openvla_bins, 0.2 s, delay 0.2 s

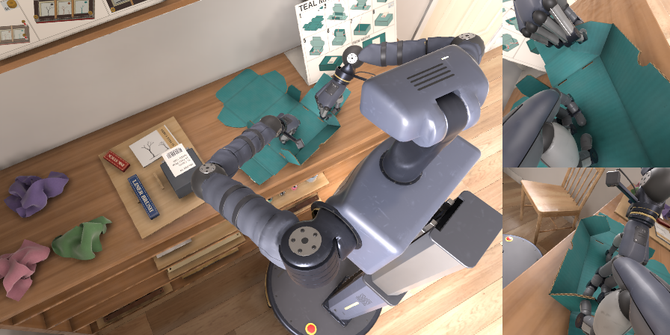R 277 -179 1328, 12 55 83, -79 56 -25, 0, tips 18 36 106, 19 51 107, 7 45 65, -9 41 57, -21 41 52. L 137 -109 1361, 2 43 90, -60 73 -33, 4, tips 17 -34 104, 18 -62 105, 7 -43 72, -10 -41 63, -22 -40 57. Base. Camera 1171, -1 -44 -90

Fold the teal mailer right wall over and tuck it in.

123 126 139 115 137 123 0 128 128 128 128 128 128 128 128 128 128 128 128 128 128 128 128 128 128 128 128 128 21 128 128 128 128 128 128 128 128 128 128 128 128 128 128 128 128 128 128
